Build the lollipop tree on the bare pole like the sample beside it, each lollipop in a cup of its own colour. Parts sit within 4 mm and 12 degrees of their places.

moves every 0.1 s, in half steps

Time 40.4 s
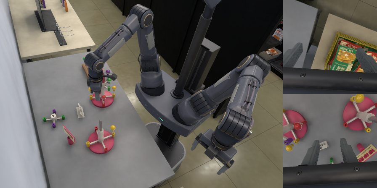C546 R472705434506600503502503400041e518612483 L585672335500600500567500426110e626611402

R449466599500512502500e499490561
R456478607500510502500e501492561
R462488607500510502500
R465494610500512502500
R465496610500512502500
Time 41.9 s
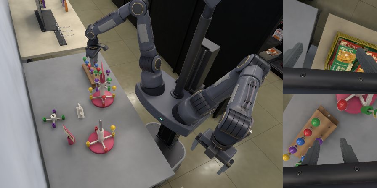C546 R455720518502600500470501404041e515611512 L585671336500600500567500426110e626611402

R516580579500512502500
R516584579500510502500
R515584565500508502500
R511584548500506502500
R506568527
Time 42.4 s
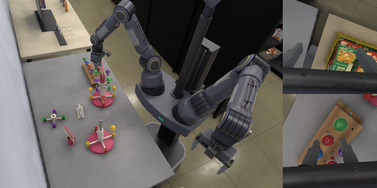C546 R458742535501600499463500407041e497619508 L585671336500600500567500426110e626611402

R504550511
R504524501
hold
R502498500
R502498502500500500483
hold
R502498500
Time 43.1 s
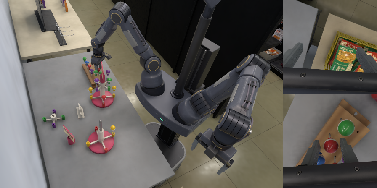C546 R458747535501600500463500407041e492623509 L585671336500600500567500426110e626611402

hold
hold
hold
R502498500500500502495
R502498500500500502495
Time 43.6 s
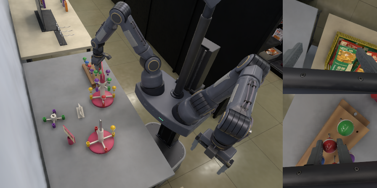C546 R458747535500600500463500407027e492623509 L585671336500600500567500426110e626611402

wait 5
R502500500
hold
hold
hold
R502470500
R502438500
R497408491500500500500
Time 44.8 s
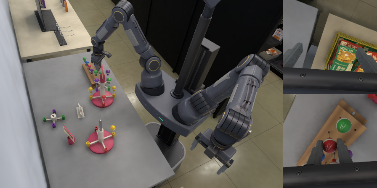C546 R458741535500600500463499407027e497620509 L585671336500600500567500426110e626611402

R493398479
R482406457e570466506
R471420435
R463446411
R461468399
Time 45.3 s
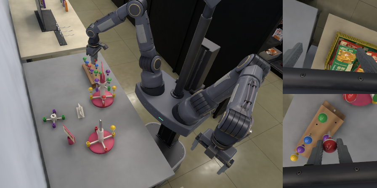C546 R453720524500600500463500407027e512612510 L585671336500600500567500426110e626611402

R466484392
R474490389
R487494385498500502500
R497496388
R503496385
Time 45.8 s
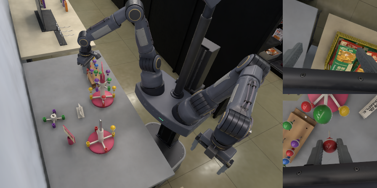C546 R446717492499600500463500407027e510613498 L585671336500600500567500426110e626611402

R509498386
R513498385
R515500389e507508438
R519504388498500502500 L502498502
R525510390
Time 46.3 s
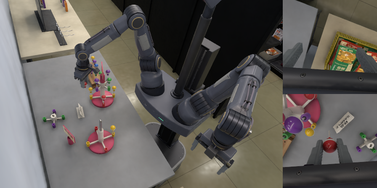C546 R449717462499600499463499407027e511614483 L585671335500600500567500426110e626611402

R532516394
R538524396
R547532400
R552538409
R557544414
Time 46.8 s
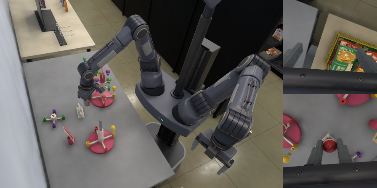C546 R459725434499600499463499407027e514619467 L585671335500600500567500426110e626611402

R561548420
R550540437498500502500
R540530451
R522516475
hold
